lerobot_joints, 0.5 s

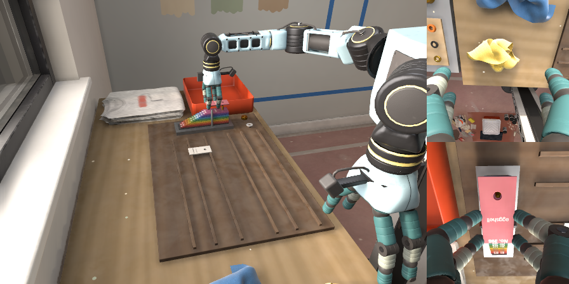R joints 54 78 -54 75 83 -89 -93, 446 -556 916, 0 0 -100, 3 100 0, 36, tips 19 -26 131, 19 26 131, -19 26 131, -19 -26 131. L joints 98 64 -79 114 -79 106 -38, 418 259 1072, 0 0 -100, 0 -100 0, 112, tips 19 66 131, 19 -66 131, -19 -66 131, -19 66 131. Torso joints 690. Base. Camera 704 509 1434, -20 -82 -54, -97 25 -1
{"right_j1.pos": 54.0, "right_j2.pos": 78.3, "right_j3.pos": -53.8, "right_j4.pos": 75.3, "right_j5.pos": 83.1, "right_j6.pos": -88.8, "right_j7.pos": -93.3, "right_grip.pos": 32, "right_thumb_x.pos": 18.5, "right_thumb_y.pos": -25.9, "right_thumb_z.pos": 130.5, "right_index_x.pos": 18.6, "right_index_y.pos": 25.9, "right_index_z.pos": 130.5, "right_middle_x.pos": -18.6, "right_middle_y.pos": 25.9, "right_middle_z.pos": 130.6, "right_ring_x.pos": -18.6, "right_ring_y.pos": -25.9, "right_ring_z.pos": 130.9, "left_j1.pos": 98.3, "left_j2.pos": 64.0, "left_j3.pos": -78.5, "left_j4.pos": 113.6, "left_j5.pos": -78.8, "left_j6.pos": 105.8, "left_j7.pos": -38.4, "left_grip.pos": 100, "left_thumb_x.pos": 18.6, "left_thumb_y.pos": 66.1, "left_thumb_z.pos": 131.0, "left_index_x.pos": 18.6, "left_index_y.pos": -66.1, "left_index_z.pos": 131.0, "left_middle_x.pos": -18.6, "left_middle_y.pos": -66.1, "left_middle_z.pos": 131.0, "left_ring_x.pos": -18.6, "left_ring_y.pos": 66.1, "left_ring_z.pos": 131.0, "t1.pos": 690.1, "forward.pos": 0.0, "left.pos": 0.0, "turn_left.pos": 0.0}

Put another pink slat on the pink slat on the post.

{"right_j1.pos": 52.9, "right_j2.pos": 77.4, "right_j3.pos": -54.2, "right_j4.pos": 74.4, "right_j5.pos": 82.9, "right_j6.pos": -87.2, "right_j7.pos": -93.4, "right_grip.pos": 18, "right_thumb_x.pos": 18.5, "right_thumb_y.pos": -20.8, "right_thumb_z.pos": 129.4, "right_index_x.pos": 18.6, "right_index_y.pos": 17.7, "right_index_z.pos": 128.5, "right_middle_x.pos": -18.6, "right_middle_y.pos": 17.8, "right_middle_z.pos": 128.6, "right_ring_x.pos": -18.6, "right_ring_y.pos": -17.5, "right_ring_z.pos": 128.8, "left_j1.pos": 98.3, "left_j2.pos": 64.0, "left_j3.pos": -78.5, "left_j4.pos": 113.6, "left_j5.pos": -78.8, "left_j6.pos": 105.8, "left_j7.pos": -38.4, "left_grip.pos": 100, "left_thumb_x.pos": 18.6, "left_thumb_y.pos": 66.1, "left_thumb_z.pos": 131.0, "left_index_x.pos": 18.6, "left_index_y.pos": -66.1, "left_index_z.pos": 131.0, "left_middle_x.pos": -18.6, "left_middle_y.pos": -66.1, "left_middle_z.pos": 131.0, "left_ring_x.pos": -18.6, "left_ring_y.pos": 66.1, "left_ring_z.pos": 131.0, "t1.pos": 690.1, "forward.pos": 0.1, "left.pos": 0.1, "turn_left.pos": 0.0}
